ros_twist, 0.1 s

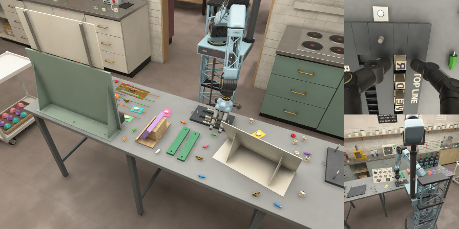R 599 259 44, 8 0 -100, 100 0 8, 29, tips 0 -28 175, 30 122 160, 0 24 178, -30 118 163. Base. Camera 1829 562 1192, -66 -36 -66, -47 88 -1

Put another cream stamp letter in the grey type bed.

twist: {linear: {x: 0.000, y: 0.007, z: 0.075}, angular: {x: 0.00, y: 0.00, z: 0.00}}
gripper: {position: 0.034}
thumb: {thumb_x: 0.000, thumb_y: 0.000, thumb_z: 0.000}
index: {index_x: 0.000, index_y: 0.000, index_z: 0.000}
middle: {middle_x: 0.000, middle_y: 0.000, middle_z: 0.000}
ring: {ring_x: 0.000, ring_y: 0.017, ring_z: -0.009}
cmd_vel: {linear: {x: 0.000, y: 0.000}, angular: {z: 0.00}}
